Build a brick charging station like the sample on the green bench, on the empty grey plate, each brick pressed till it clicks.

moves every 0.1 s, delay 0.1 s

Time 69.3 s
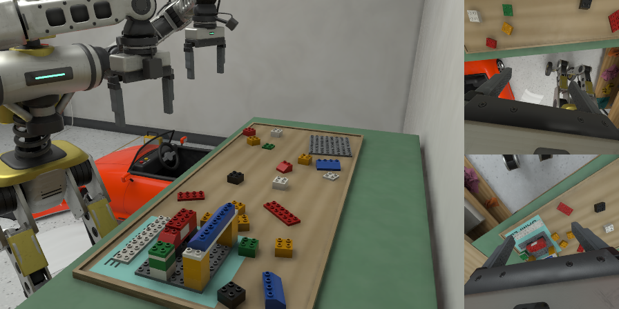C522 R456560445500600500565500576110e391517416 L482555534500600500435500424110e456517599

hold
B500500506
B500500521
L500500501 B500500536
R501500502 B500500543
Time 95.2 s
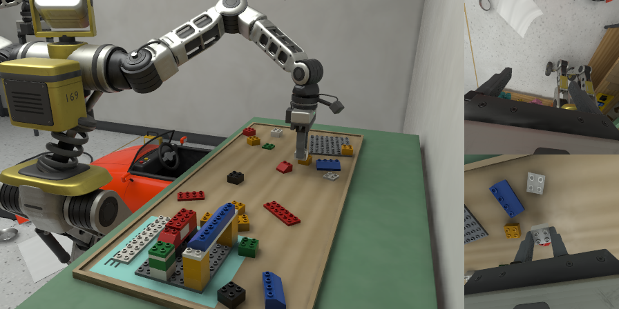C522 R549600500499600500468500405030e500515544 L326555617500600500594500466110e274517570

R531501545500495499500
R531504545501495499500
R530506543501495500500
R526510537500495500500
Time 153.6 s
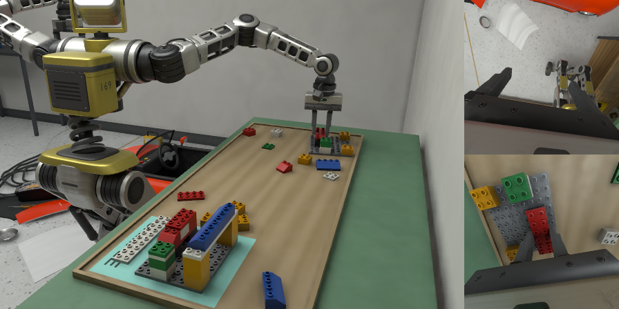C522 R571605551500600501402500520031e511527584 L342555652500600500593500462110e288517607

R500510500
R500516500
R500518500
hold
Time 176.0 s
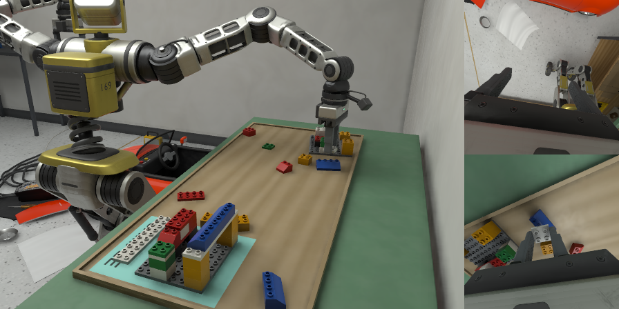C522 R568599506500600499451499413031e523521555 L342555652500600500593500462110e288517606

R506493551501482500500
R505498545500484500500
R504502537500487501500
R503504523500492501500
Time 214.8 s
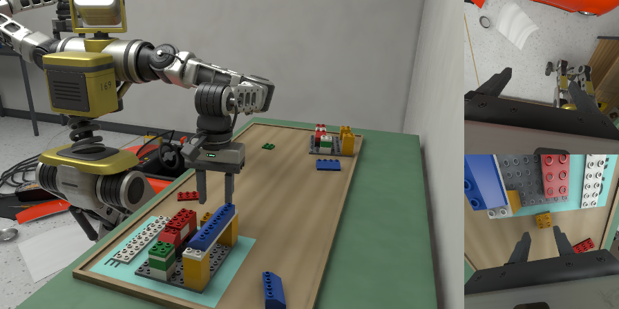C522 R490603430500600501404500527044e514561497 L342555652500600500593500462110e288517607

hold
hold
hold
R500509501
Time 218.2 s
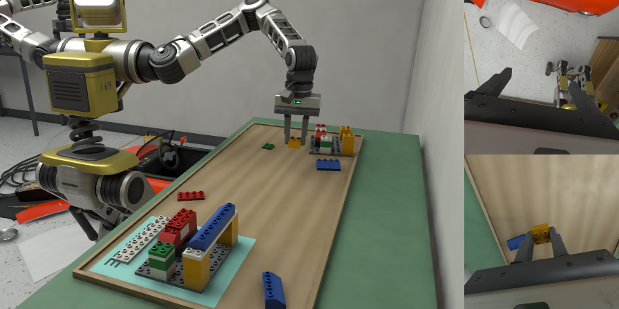C522 R543592497499600500403499524030e518513558 L342555652500600500593500462110e288517607

R535497544501499499500
R534498544501499499500
R535498543
R535499544500499500500
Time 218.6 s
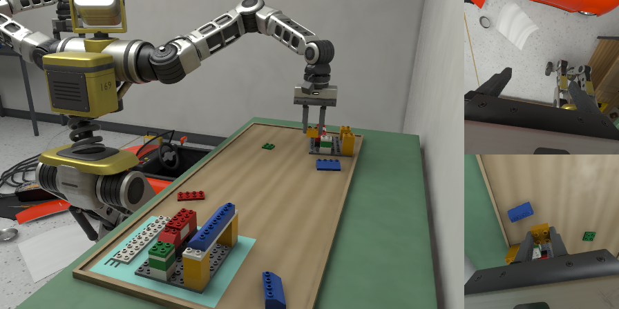C522 R558591515500600500403500523030e516515569 L342555652500600500593500462110e288517607

R535500544
R534500544
R534501544501499499500
R535503544
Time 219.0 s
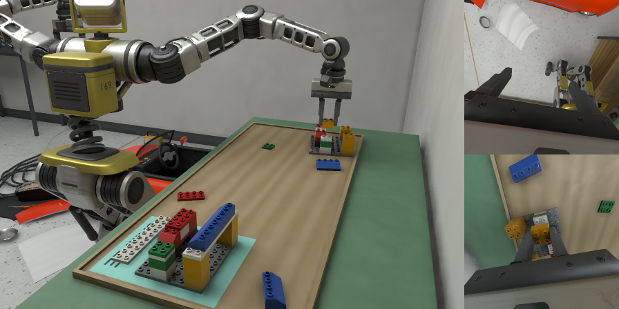C522 R573591534499600500402499522030e515520574 L342555652500600500593500462110e288517607

R535505543500499500500
R534506542
R529509537
R524512530501499499500
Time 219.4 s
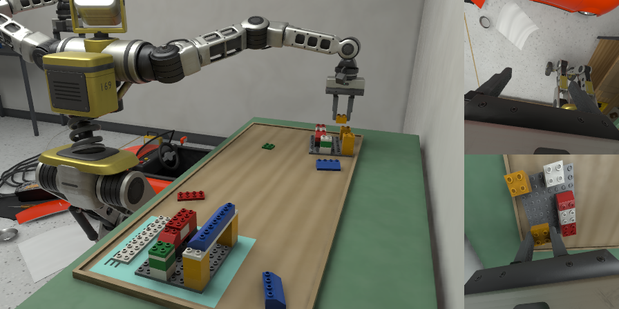C522 R587593552499600499402499521030e519528573 L342555652500600500593500462110e288517607

R515511517
R507507507
R502504502
hold
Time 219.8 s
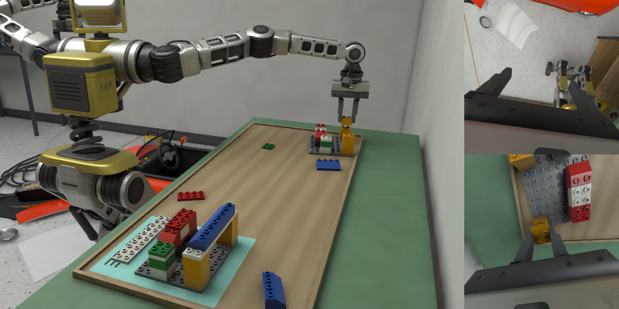C522 R593597559500600500402500520030e522535570 L342555652500600500593500462110e288517607

hold
hold
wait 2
R500503500
R500506500
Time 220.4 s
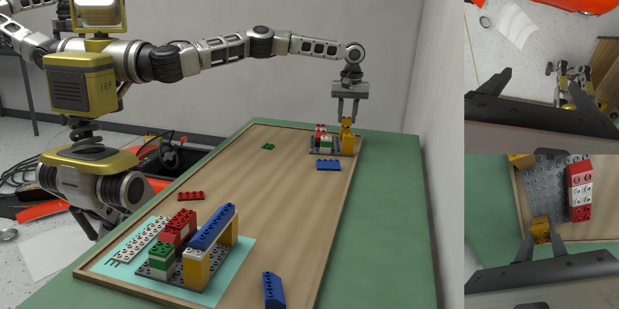C522 R593597559500600500402500520030e522535570 L342555652500600500593500462110e288517607

R500506500
R500506500
R500511500
R500515499
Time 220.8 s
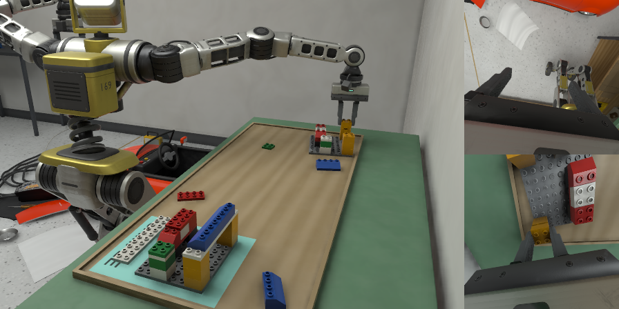C522 R593599559500600500402500520030e522536570 L342555652500600500593500462110e288517607

R500516499
hold
R500509499
R500503499
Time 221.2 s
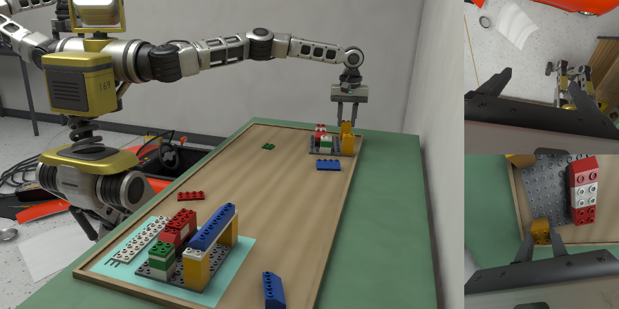C522 R593600559501600500402501520030e522537570 L342555652500600500593500462110e288517607

R500502500
hold
hold
hold
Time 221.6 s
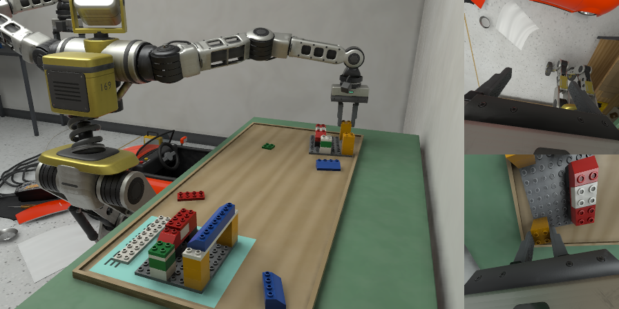C522 R593600559500600500402500520030e522537570 L342555652500600500593500462110e288517607

R500501500499500500514
hold
hold
hold
R498492498
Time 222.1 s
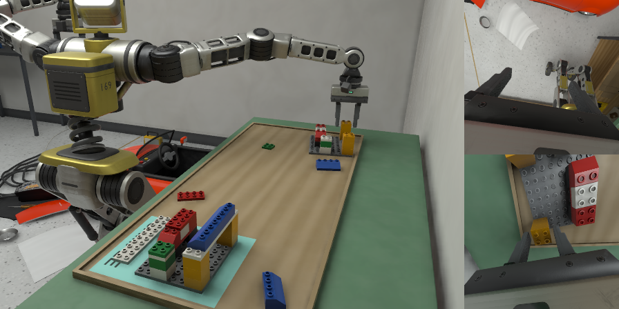C522 R593600559500600499402500520044e522537570 L342555652500600500593500462110e288517607

R495477496500498500500
R486470488500493500500
R472476476500487500500e484466514
R461486466500482501500
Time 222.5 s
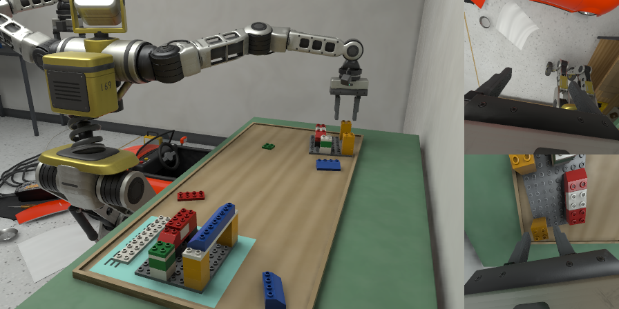C522 R589592555500600500401501513044e518527574 L342555652500600500593500462110e288517607

R457492463500480501500
R456496462500479500500
R456498462500479500500
R457499462499480501500
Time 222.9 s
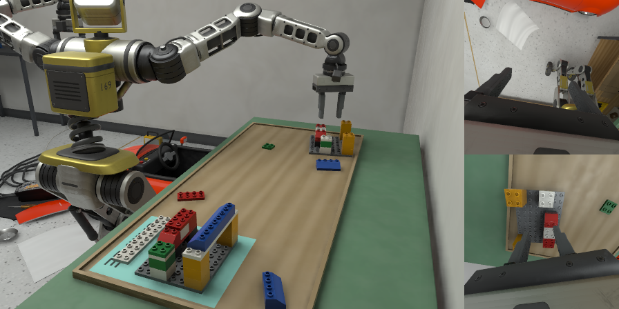C522 R570588540501600501401501484044e511515577 L342555652500600500593500462110e288517607

R457500462499480501500
R457501463500479500500e491476488
R457501463500479500500e492476483
R457502463499479500500e494478480
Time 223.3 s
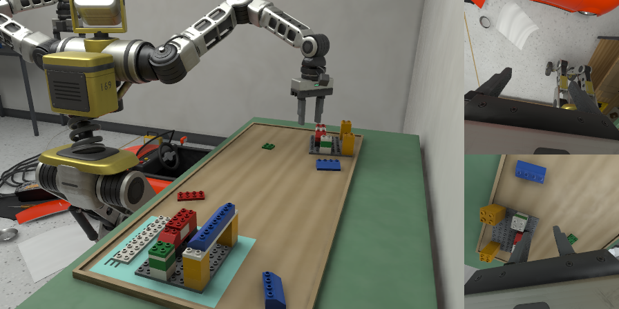C522 R554588526501600500409501459044e508507574 L342555652500600500593500462110e288517607

R457503463499480501500
R457503463499480501500
R457504462500479500500
R457504462500479500500
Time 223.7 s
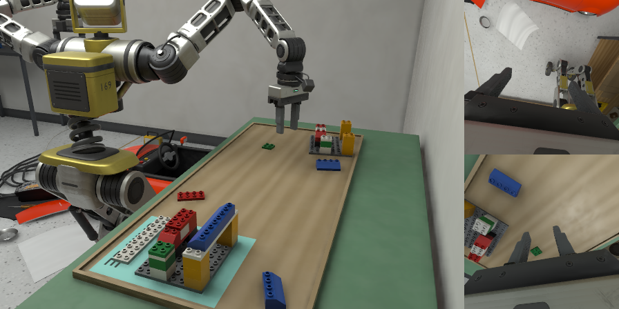C522 R536589510500600500425500434044e505498565 L342555652500600500593500462110e288517607

R457505463500479501500
R457506463499479501500e499490465
R457506463499480500500e506500470
R457507463500480500500e513509473
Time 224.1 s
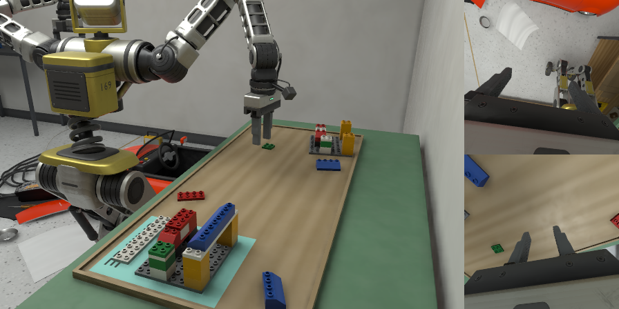C522 R515592493500600500451501413044e505492547 L342555652500600500593500462110e288517607

R458507463500479501500e517516471
R458508463500479501500e519520468
R458509463499479500500e521526465
R458511464499479500500e522535461
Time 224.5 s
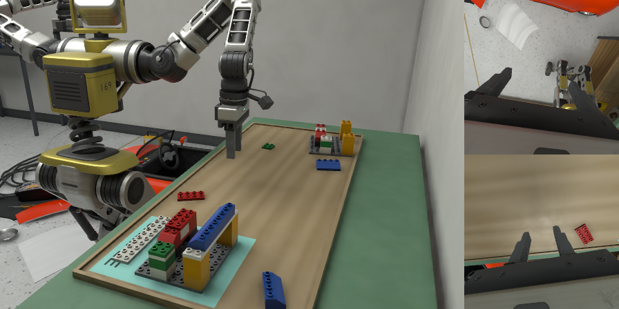C522 R499594479500600501474501403044e510498536 L342555652500600500593500462110e288517607

R459513464499480500500e522545457
R462516467500482500500e520554458
R468518472500484500500e516560463
R478516481499488500500e511553475
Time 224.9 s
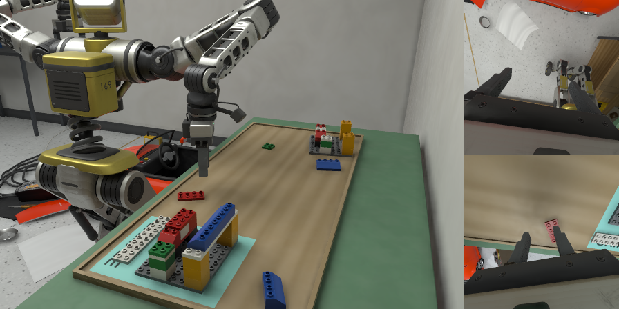C522 R482600464500600501502501400044e519516519 L342555652500600500593500462110e288517607

R490510490e506532489
R497505497e502513497
hold
hold
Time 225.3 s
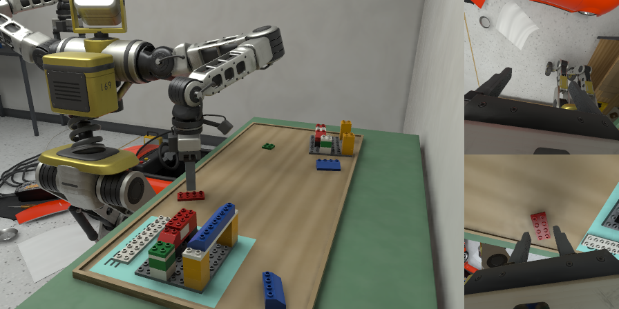C522 R476605459500600500513500401044e522531512 L342555652500600500593500462110e288517607

hold
R499511501e502509499
R499520501e503517498
R499520501e501516496
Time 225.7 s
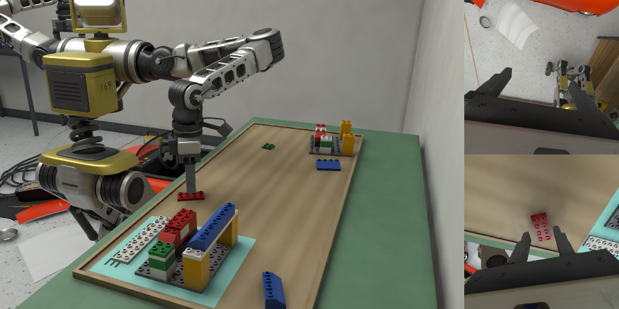C522 R476609460500600500512500401044e522535511 L342555652500600500593500462110e288517607

R500513500e501510498
R500506500e501505500
R500503500e501503501
Re501503501
